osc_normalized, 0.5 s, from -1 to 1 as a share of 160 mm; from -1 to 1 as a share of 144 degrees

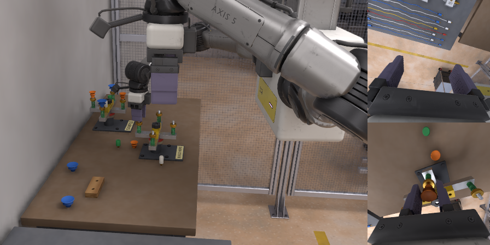R 478 -342 1004, 0 -1 -100, -26 -97 1, 31. L 380 440 1387, 0 0 -100, 0 -100 0, 94. Base. Camera 379 1058 1592, -5 -92 -40, -100 4 4

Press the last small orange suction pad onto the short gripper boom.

[0.001, -0.005, 0.113, 0.000, 0.000, -0.003, 0.09, 0.000, 0.000, 0.000, 0.000, 0.000, 0.000, -1.00, 0.000, 0.000, 0.000]
